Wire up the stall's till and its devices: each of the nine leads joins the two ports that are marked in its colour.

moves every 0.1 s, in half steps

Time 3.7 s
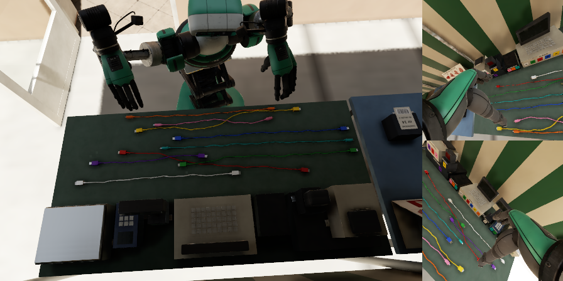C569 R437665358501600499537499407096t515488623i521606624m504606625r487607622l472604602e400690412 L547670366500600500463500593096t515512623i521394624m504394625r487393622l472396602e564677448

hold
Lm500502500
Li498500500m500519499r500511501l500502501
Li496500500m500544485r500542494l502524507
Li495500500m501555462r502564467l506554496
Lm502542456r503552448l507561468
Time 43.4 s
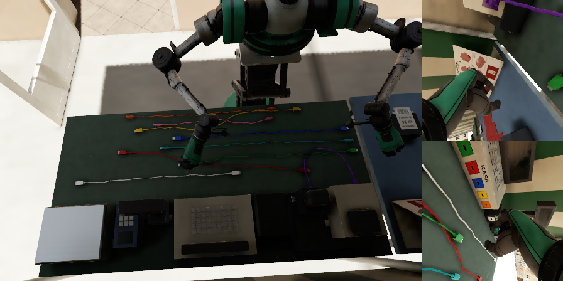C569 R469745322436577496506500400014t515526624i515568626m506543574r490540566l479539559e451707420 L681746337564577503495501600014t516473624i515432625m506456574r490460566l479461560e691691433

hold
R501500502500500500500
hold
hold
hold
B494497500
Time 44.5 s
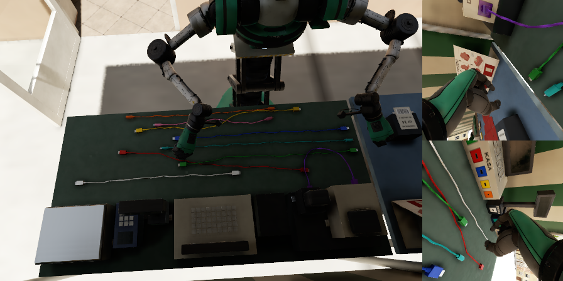C569 R461745336436577496506500400014t515526624i515568626m506543574r490540566l479539559e443707433 L673746350564577503495500600014t516473624i515432625m506456574r490460566l479461560e683691446

B448474500
B449475500
B453476501
B460480501
B468484500
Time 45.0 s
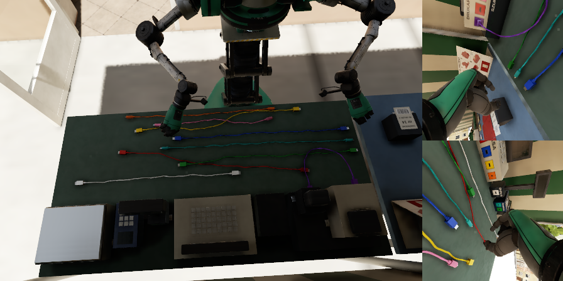C569 R447744360436577496506500400014t515526624i515568626m506543574r490540566l479539559e429707457 L659745375564577503495501600014t516473624i515432625m506456574r490460566l479461560e669691470

B479489499
B490495500
hold
hold
hold
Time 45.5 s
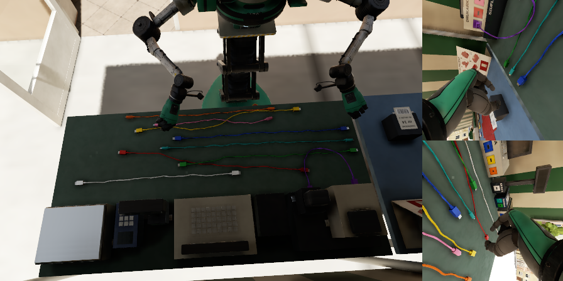C569 R444745365436577496506500400014t515526624i515568626m506543574r490540566l479539559e426707462 L656746380564577503495500600014t516473624i515432625m506456574r490460566l479461560e666691476

hold
hold
hold
hold
hold
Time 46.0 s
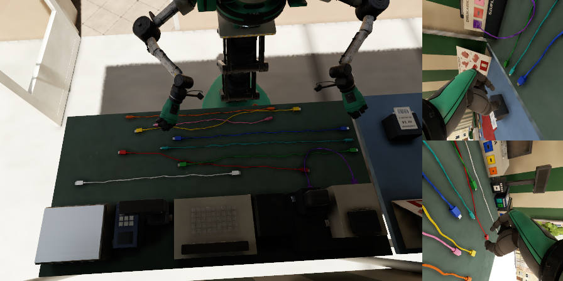C569 R444745365436577496506500400014t515526624i515568626m506543574r490540566l479539559e426707462 L656746380564577503495500600014t516473624i515432625m506456574r490460566l479461560e666691476

R502514483 L501514482t500501500
R503530465 L500528462
R504548444 L501548436500502500500
R506560429500502500500 L501560420
R505572432 L503572419
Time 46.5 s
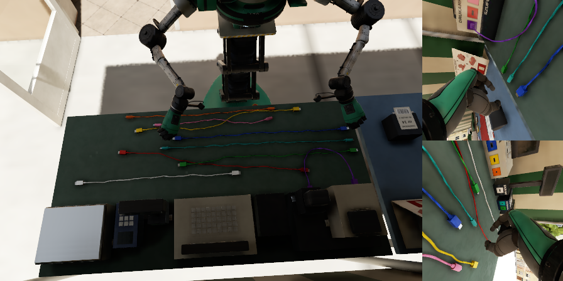C569 R444751357436577497506500400014t515526624i515568626m506543574r490540566l479539559e433714456 L656753371564577503495500600015t515474624i515432625m506456574r490460566l479461560e661696466

R504576444 L501576430500502500500
R503572468 L501574456
R502560486 L500566480
R502542499 L500546497
R500524500 L500528500
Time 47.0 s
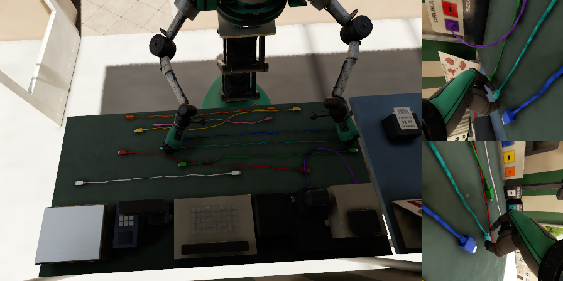C569 R445770347436577497505501400014t515526624i515568626m506543574r490540566l479539559e442720451 L657771359564577503496499600015t515474624i515432625m506456574r490460566l479461560e652705457

hold
hold
R500500500
hold
Rt500501501i500497500 Lt501497500i500502500
R500500500t500504501i500494500 L500504500t501495500i500504500
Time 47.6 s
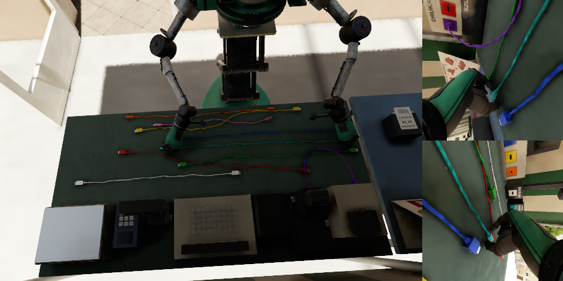C569 R445771347436577497505500400014t515526624i515567626m506543574r490540566l479539559e442721451 L657772358564577503496500600015t514475624i515433625m506456574r490460566l479461560e652705457

R499502498t500504500
Rt500506500i501494500 L502506499t501495500i500505500
R499502498t500506500i501494500 Lt501495500i501506500
R498502501i501494500 Li501506500
Rt500505500i501493500 Lt501495500i501507500
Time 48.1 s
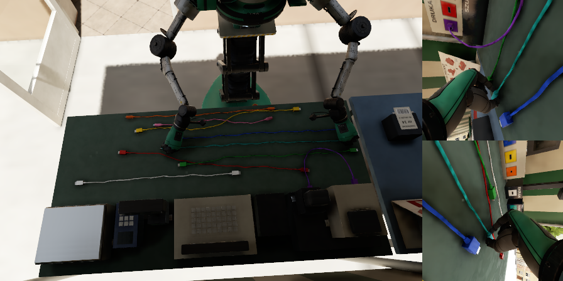C569 R445771347436577496505500400003t515533625i516560627m506544574r490540566l479539559e442721451 L657772358564577502496501600006t514468624i515436626m506456575r490460566l479461560e651705457

Rt500503499i501495499 Lt501495500i501508499
Rt500508497i501490496m500500499r500500499l500500499 Li501509499
Rt501513495i502485494m500500497r500500497l500500497 Lt500495500i501510499
R500500500t502515495i503484494l501500497 L501504504t500499500i501507499e502492499
R501484502t502515495m500500497r500500497 L502488506503502500500t501494498i502511496m500500499l500500499
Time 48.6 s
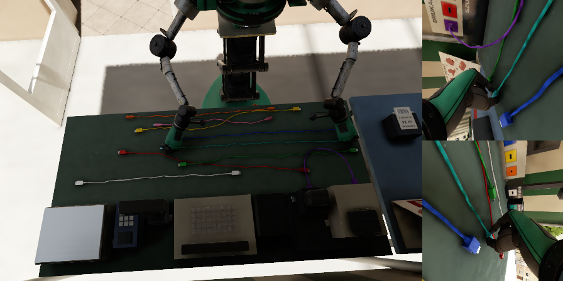C569 R445771347436577497505500400001t515534624i516558626m506544572r490540563l479539557e442721451 L656772358564577502496501600002t514465625i515440627m506456575r490460566l479461560e652705457

R500464503500494500500m500500497r500500497l501501497 L502468506503506500500t502488496i503516494m500500497r500500497l501500497
R500446510500482500500t501511497i501489496m500500497 L499448511500518500500t502485495
R501442517500468500500t500507498i500493498m500500497r500500497 L496440521500528500500t501489496i501508497m500500497r500500497
R503444526500462500500t500508498i500492497m500500497r500501497l500500498 L496440531500536500500t501490497i501507498m500500497r500500497l500500498
R501446530500460500500t501510497i502491497m500500497e436444545 L496444536500538500500t501490497i501510497m500500497r500500497l500500498
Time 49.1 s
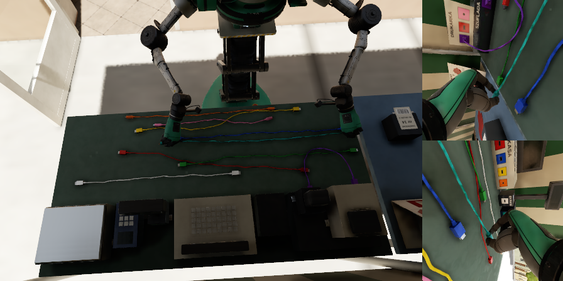C569 R445758351438576483527500404002t515534624i516558626m506544567r490540559l479540553e433714457 L656759362563576489518500598001t515464624i516441626m506456570r490460562l479461556e660698465

R501448534500460500500t501511497i502489496m500500497r500501498l500501498 L495448539500540500500t501489496i502512496m500500497r500500497l500500498
R501450534502460499500t501513496i502488496m500500497r500501498 L494452541500540500500t501487496i502514496m500500497r500500497l501499498
R501448534502460499500t501514495i502486495l500501499 L494450541501538502500t501486495i503515495m500500497l501499498
R501448534502460499500t501515495i502485495m500501498r499501499 L493450543501538502500t501484494i503516494m500500497r500499498l500499498
R500450536502460499500r499501499l500501499 L495448542500538500500m500500497l500500498
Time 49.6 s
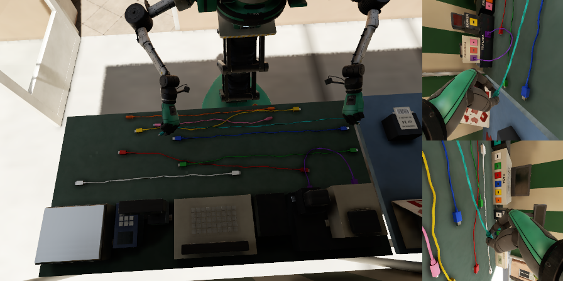C569 R446745358448576462559500419001t515535624i516558626m506545563r490542557l479541552e419697469 L654747372556576468549500587001t515464624i516441626m507456566r491460558l479460553e668688482

R501450534502460499500 L495450539500538500500t501485495m500500497r499499499l500499498
R499458528500466500500i503485494r500501499 L496458534501532502500m500499498r499499499
R499468521499476498500 L497468525501526502500
R499484511500486497500 L500484513
Rt501510497i501489496 L500494503500506500500t501488496i502514495m500500499r500499499l500499499
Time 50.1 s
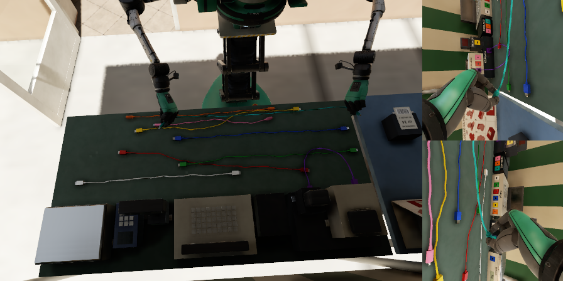C569 R447737364458576451575500434002t515535624i517558626m506545563r490542556l478542551e415681477 L653739378548577457567500574001t515464624i516441626m507455563r490459557l479459551e670681494

Rt500507498i500493497 Lt500492498i501509497
Rm500500501r500500501l500500501 Lt500493498i500508498m500500501r500498500l500500501
R500498500i501492498l500499501 Li501508498r500499501
Rm500499502
Lm500501501
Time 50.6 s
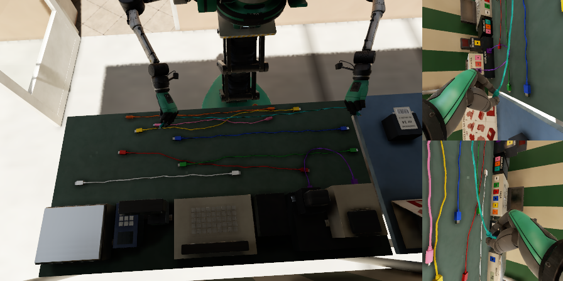C569 R447737364458577452575500434002t516535624i516559626m506544564r490542557l478541552e415681477 L653739377548576457567500574002t515465624i516441626m507455564r490457557l478458552e670681494

hold
hold
hold
B501498500
B506491500
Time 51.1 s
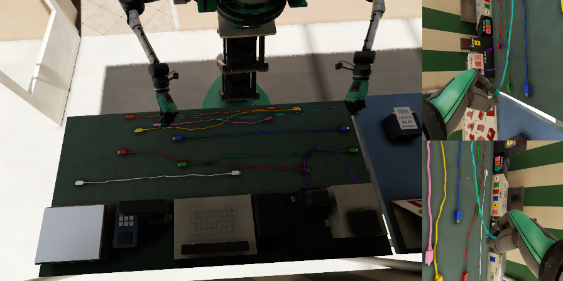C569 R447737363458577451575500434002t516535624i516559626m506544565r490542557l478541552e414681477 L653739377547577457567500574001t515465624i516441626m507456564r490457557l478458552e670681494

B513482500
B520472500
B526463500
B531455500
B535449500
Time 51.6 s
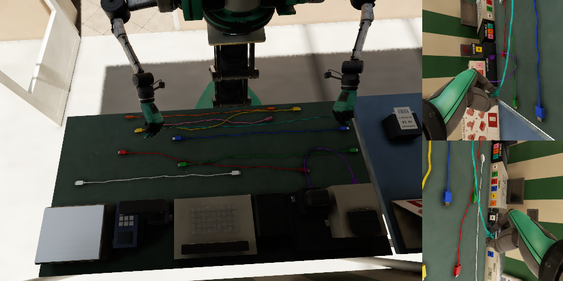C569 R430737350458577452575500434002t516535624i516559626m506544565r490542557l478541552e400681465 L636739364547577457567500574001t515465624i516441626m507456564r490457557l478458552e656681482

B538445500
B540443500
B540443500
B539444500
B536447500
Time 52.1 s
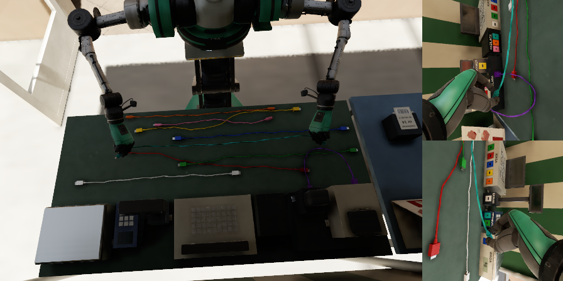C569 R403737328458577452575500434002t516535624i516559626m506544565r490542557l478541552e373681443 L608739342548577457567500574001t515465624i516441626m507456564r490457557l478458552e629681460

B533452500
B529459500
B523467500
B517476500
B510486500
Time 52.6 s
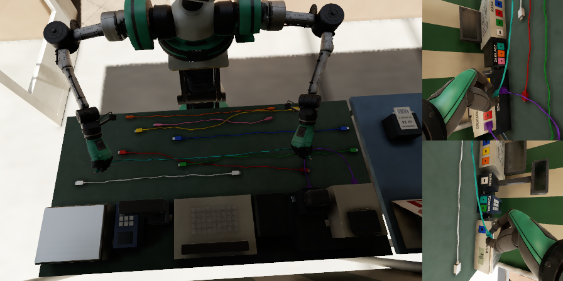C569 R386738314458577452575500434002t516535624i516559626m506544565r490542557l478541552e354681428 L592739328548577457567500574001t515465624i516441626m507456564r490457557l478458552e610681445

hold
Rt499506499r500500501l501500501
hold
hold
hold
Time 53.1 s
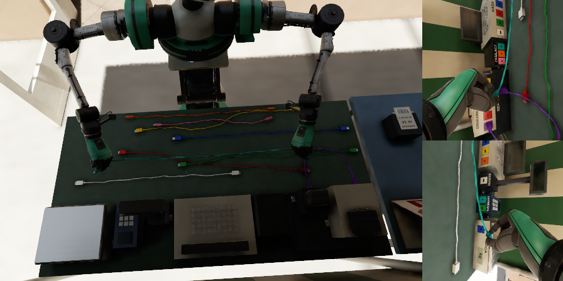C569 R386737314458576451575500434002t515534625i516558626m506544565r490542558l479541553e353681427 L592739328547577457567500574001t515465624i516441626m507456564r490457557l478458552e609681444

hold
hold
hold
hold
hold
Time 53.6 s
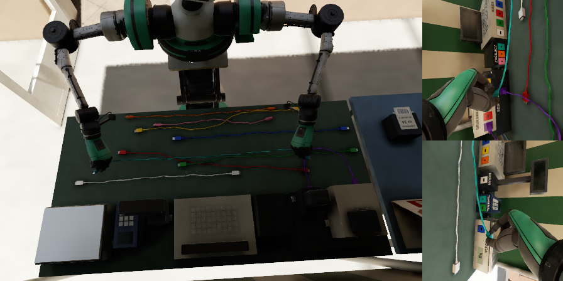C569 R386737314458577452575500434002t515534625i516558626m506544565r490542558l479541553e353681427 L591739328548577457567500574001t515465624i516441626m507456564r490457557l478458552e609681444

R510504497500492500500 L482502496500508500500
R526508495500482500500 L463506491500518500500
R542512492500470500500 L441510486500528500500
R553514489500464500500 L430512481500536500500
R556514487500460500500 L420512479501540502500
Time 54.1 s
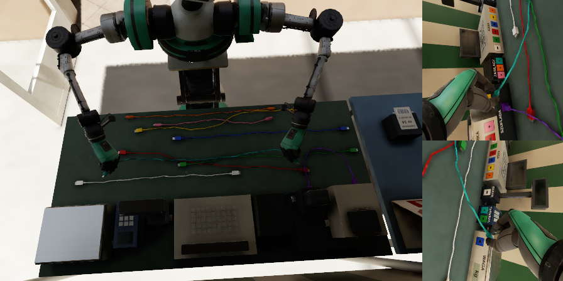C569 R393739312467576445586500448002t515534625i516558626m506544565r490542558l479541553e354685425 L580741325539576449579500561001t515465624i516441626m507456564r490457557l478458552e608683440

R556516487502460499500 L420512479503540500500t501491497i501509497m500500501r500500501
R556516487500460500500t501508497i502491497 L420512479501540502500t501492498i501508498
R555518485500460500500t501510497i502490497m500500499r500500499l500500499 L422514478500540500500
R555518483500460500500t501511496i502489496m500501499 L423514476500540500500t500491497i501510497
R552518479500458500500t501510497i501490496m500501498r500501498l500501499 L425516475500540500500t500492497i501508497
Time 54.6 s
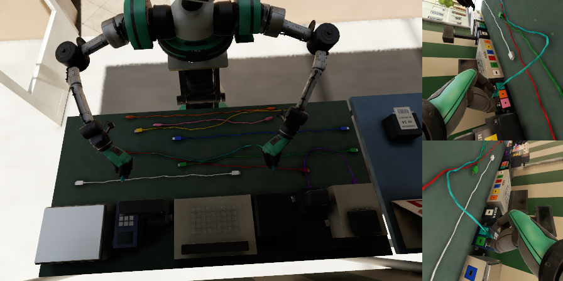C569 R410744308490577437599500484002t515534624i516557626m506545564r490542557l478541552e358696418 L558744318517577439596500527001t515464624i515441626m507456565r490457558l478458552e606688429

R547522473500458500500t501507498i501493497m500500499r500500499 L430522469501540502500i501509497
R539526469500462500500t501509497i501492497 L438528460501538502500t501492498i501508498m500500499r500500499
R527528463499472498500t501510497i501490497 L460530455500528500500t501490497i501509497e467528442
R514528463500484500500t502512496i502488496r500501500 L481528459500516500500t501489497i502511497m500499498
R506518478500494500500t501507498i501492498 L496516475t501488496i502512496r500500499l500500499
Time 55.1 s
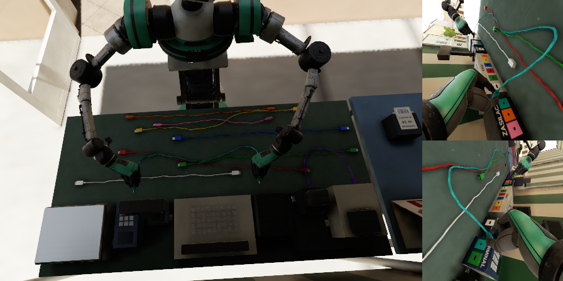C569 R418751299506577436600500509002t515534624i516558626m506544563r490543557l478542551e368708406 L546751308502578437600501503001t515464624i516441626m507455564r490458557l478458552e598696414

Ri501493498m500500501 L498506491t501492498i501508498
R498498501r500499501l500499501
L501498502m500501501l501500501
Lr500500501
Rt501508498i501491497m500500501 Lt501491497
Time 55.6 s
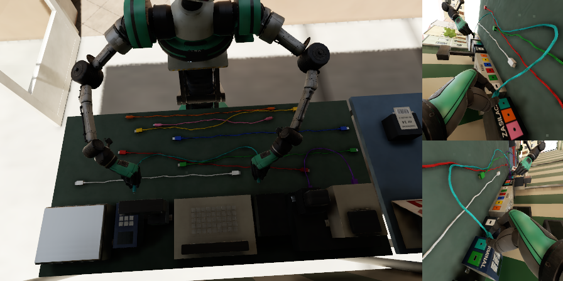C569 R418751299506577436600500509002t515534624i516558626m506544564r490542558l478541552e369709405 L546752308502578437600500503001t515465624i515441626m507456564r490458557l479459552e597697413

R498508497t501510498i502490497m500501500 L503510495t501490497i502510497
R495520494501502502500t501510497m500500499r499501499l501501499 L507520492t501489497m500499499r499499499l500500499
R493536488503502500500 L510536484502498499500i502511496
R492544481504504502500m500500499r500501498l500501499 L510546477504496499500
R497542477 L505542474
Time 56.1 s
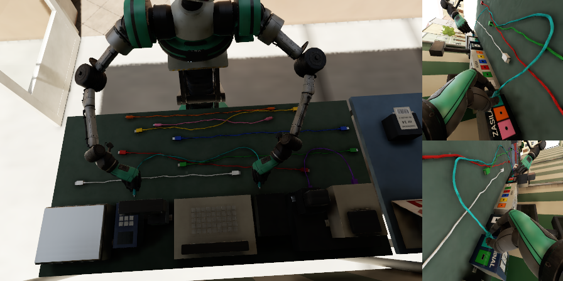C569 R416758297505578437600500507002t515534624i516558626m507545563r490543557l478542551e372711403 L548759305503579438600500504001t515464625i516441626m507455564r489457557l478458551e595700410

R502528476503502500500 L500530474
R505516484503502500500 L498516481
R504506489 L499508488500498500500
hold
L499500498
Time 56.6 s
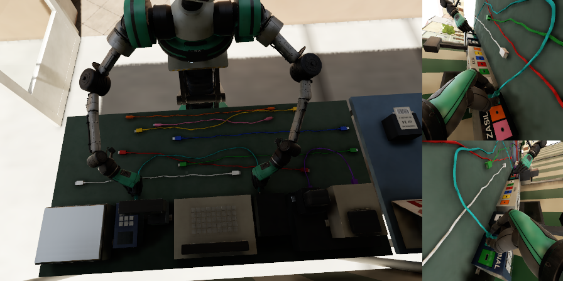C569 R417762292503579439600500506002t515534624i516558626m507545563r490543556l478542551e376713399 L548763300503579439600500506001t515465625i516441626m507455564r489457557l478458551e591703407

hold
hold
L500498500
hold
hold
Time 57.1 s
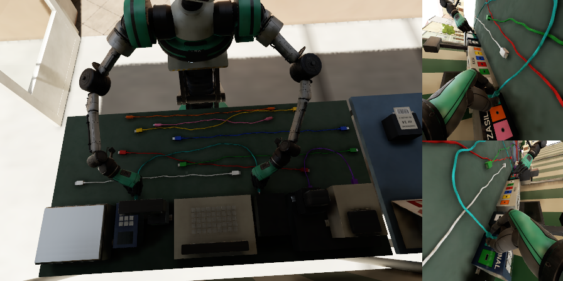C569 R417762292503579439600500506002t515534624i516558626m507545563r490543556l478542551e376713399 L548763300503579439600500506001t515465625i516441626m507455564r489457557l478458551e591703407

R502502499499502498500 L499500498500498500500
R505504496499504498500 L496502498499494498500
R505504493 L495502497499492498500
R503502495 L495502497500492500500
R503500495t502510497m500500499 L496502495
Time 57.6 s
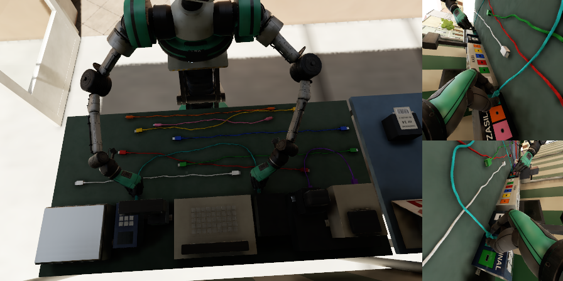C569 R418763291503579438600500504002t515534624i516558626m507545563r490543556l478542551e377714399 L547764299507579439599500511001t515464625i516441626m507455564r489457557l478459551e591702406

R502500496 L496502495
R499500493 L501500494
R498500494 L501500494
R498498494 L501500494
R498498494t501512497i501488496 L502500493t502489496i501510497m500500499r500500499
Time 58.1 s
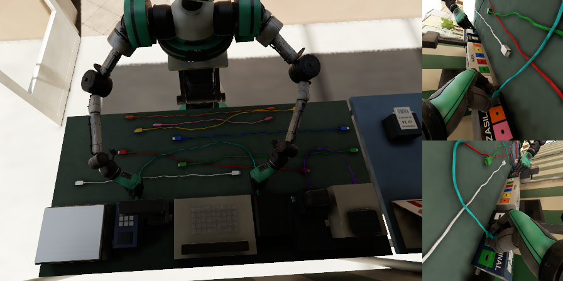C569 R418763290503579438600500504002t516534624i517558626m507545562r490543556l478542551e378714397 L547764298507579439599500511001t515465625i516441626m507455564r489457557l478458551e590703405

R498498494t502514496i502486495 L502498493
Rt501516495i502484494 L502498493t501488496
Rt502517494i503482493 Lt501486495i502513496
Rt502519493i503480492 Lt501484495i502515495
Rt502520492i504479491 Lt501483494i503517494
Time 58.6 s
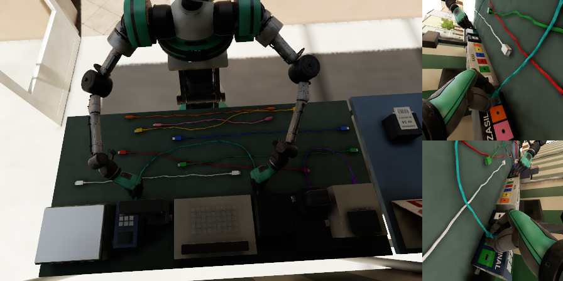C569 R418763290503579438600500504001t516535624i516557626m507545562r490543556l478542551e378714397 L547764298507579439599500511001t516463624i515441626m507455563r490457556l478459551e589703405

Lt502481493i504519493
Lt502479492i504521492
R498498494 L503500495
R498496491 L502498493
L501500492t502480492i501522491
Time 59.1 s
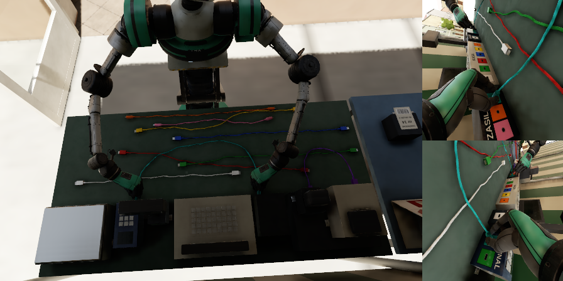C569 R418762290503579438600500505001t517535624i516557626m507545562r490543556l478542551e379714397 L547763297507579439599500511000t516463624i518441626m507455563r490457556l478459551e589703405

R500502490 L503502490
R499506488 L503506490
R499508488 L504508489
Rt500519493
R497502490 L505502491
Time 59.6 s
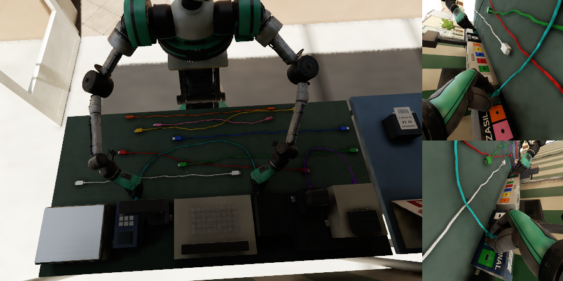C569 R418763290503579438600500505001t517535624i516557626m507545562r490543556l478542551e379714396 L547764297506579439599500510000t516463624i516441626m507455563r490457556l478459551e588704404

R497498490 L505498491
hold
hold
hold
R499498488 L506500488
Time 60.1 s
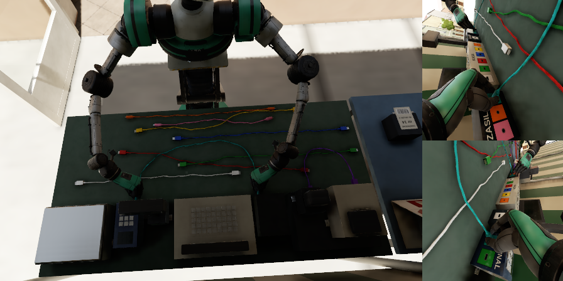C569 R418763290503579439600500505001t517535624i516557626m507545562r490543556l478542551e379714396 L547764297506579439599500510000t516463624i516441626m507455563r490457556l478459551e588704404

R497498487 L506500485
R497500487
R497504487 L506504485
R499506488 L507506487
R499508488 L506508488
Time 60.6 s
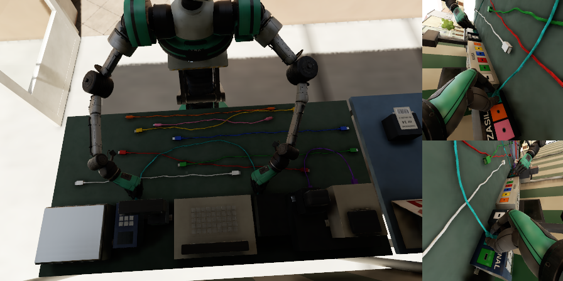C569 R418763289503579439600500505001t517535624i516557626m507545562r490543556l478542551e380714396 L547764296506579439599500510000t516463624i516441626m507455563r490457556l478459551e587704403

R497504487 L506504488
R497500487t498519493
hold
L505502491
hold
hold
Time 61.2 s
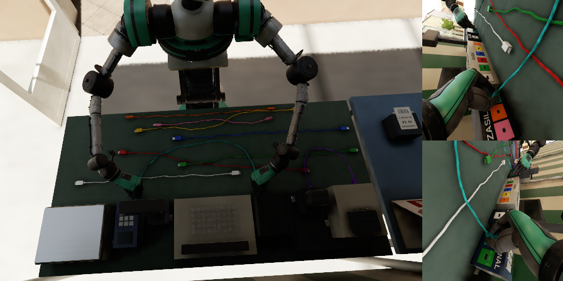C569 R418763289503579439600500505001t517535624i516557626m507545562r490543556l478542551e380714396 L547764296506579439599500510000t516463624i516441626m507455563r490457556l478459551e587704403

R498500491 L504502492
R499500493 L503500495
R498500494 L503500498
R499500496 L502500499e507492502
R499500498e494494502 L501500502e507492502
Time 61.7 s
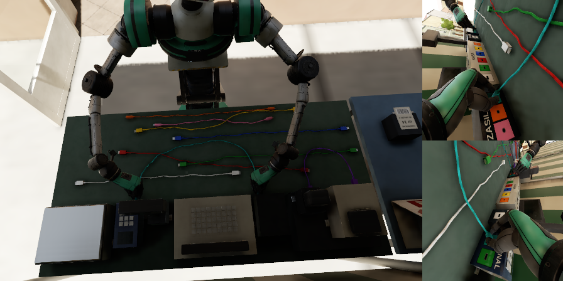C569 R418763290503579438600500504001t516535624i516557626m507545562r490543556l478542551e379714396 L547764296507579439599500511000t516463624i516441626m507455563r490457556l478459551e588703404

R500500500 L500500503
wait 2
Lt501486495i502515495
Lt501488496i502514496
Rt500515495i502485494 Lt501490497i502511497
Rt500505499i501495499 L501498502t501496499i501504499
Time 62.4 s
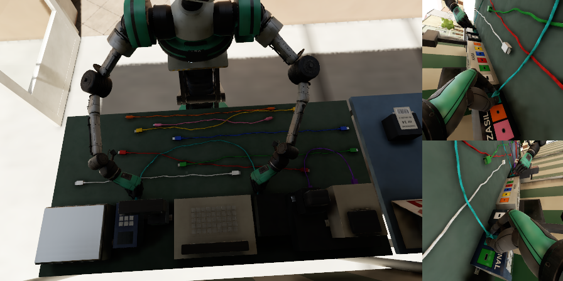C569 R418763290503579438600500504002t515534624i516557626m507545562r490543556l478542551e378713397 L547764297507579439599500511001t515464624i516440627m507455563r490457556l478459551e589703404

Rt500499500i500501500 Lt501500500i500500499
Rt500499500i500501500 Lt501501500i500499500
Rt500498500i500502500 Lt501502500i500499500
Rt500498500i500502500 Lt500502500i500499500
Rt500495499i500506499m500500502r500499501l500499501 Lt500505500i499496499m500500502r500501501l500501501
Rt500495500i499506500r500499502l500500503 Lt500506500i499495499r500500503l501502503
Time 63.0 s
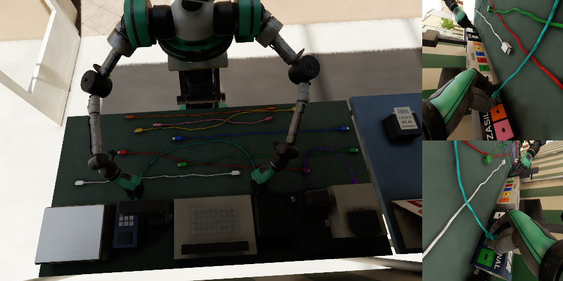C569 R418763289503579438600500504007t516531624i516561626m507545563r490543556l478542551e378713397 L547764297507579439599500511006t515467624i516437626m507455563r490457556l478459551e589703404

Rt500497500i499505500m500499507r500498506l500499504 Lt500505500i499497499m500501507r500501504l501502506
Ri499502500m500499504r500499504l501498506 Lm500503506l500500504
Rm500499507r500499507 Li500501500m499501507r500503504l500500502
Rm500500505r500499505l500500502 Lm499500505r500502504l500500502
R498500501m500500505r500499503l500500502 Lr500501505
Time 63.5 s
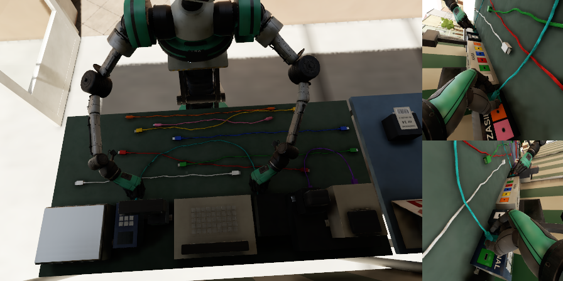C569 R418763289503579438600500504012t515528624i515566625m507543571r490540564l478540558e378713397 L547764297507579439599500511011t515472624i515434626m506457572r490460563l478460556e589703404

R497500500r500500502 L498496504m500500502
Rl501499502 L499492508l501500502
R499498506 L498484514m500500501
R500498513m499500501 L499476521
R498500520 L498470537
